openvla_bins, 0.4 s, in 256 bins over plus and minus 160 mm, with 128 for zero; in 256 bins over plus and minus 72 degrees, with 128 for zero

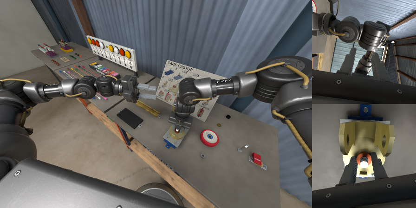R 124 147 600, 0 69 72, 92 28 -27, 30. L -10 -44 420, 97 17 -16, 0 -69 -72, 34. Base. Camera 595, 0 -70 -72

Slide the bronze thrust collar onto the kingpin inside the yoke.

128 128 128 127 128 128 97 128 128 128 128 128 128 78 128 128 128
